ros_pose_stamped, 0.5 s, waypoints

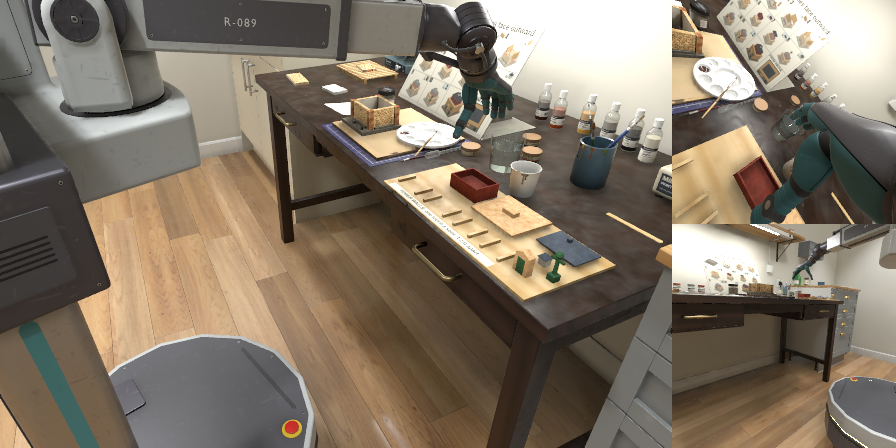R 653 -238 903, -2 2 -100, 98 19 -2, 93, tips 15 -25 115, 21 118 109, 4 120 114, -12 120 110, -29 115 88. Base. Camera -150 -777 1267, 53 65 -54, 77 -64 -2
pose: {position: {x: 0.6525, y: -0.2378, z: 0.9030}, orientation: {x: -0.637, y: -0.770, z: -0.002, w: 0.015}}
gripper: {position: 0.0931}
thumb: {thumb_x: 0.0152, thumb_y: -0.0254, thumb_z: 0.1149}
index: {index_x: 0.0211, index_y: 0.1181, index_z: 0.1094}
middle: {middle_x: 0.0040, middle_y: 0.1199, middle_z: 0.1137}
ring: {ring_x: -0.0124, ring_y: 0.1200, ring_z: 0.1097}
little: {little_x: -0.0289, little_y: 0.1152, little_z: 0.0875}
base: {forward: 0.0000, left: 0.0000, turn_left: 0.000}

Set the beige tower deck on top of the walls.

pose: {position: {x: 0.6226, y: -0.3643, z: 0.8483}, orientation: {x: -0.753, y: -0.658, z: 0.012, w: 0.020}}
index: {index_x: 0.0211, index_y: 0.1183, index_z: 0.1093}
middle: {middle_x: 0.0040, middle_y: 0.1195, middle_z: 0.1132}
ring: {ring_x: -0.0125, ring_y: 0.1200, ring_z: 0.1097}
little: {little_x: -0.0290, little_y: 0.1160, little_z: 0.0873}
base: {forward: 0.0001, left: 0.0002, turn_left: 0.000}
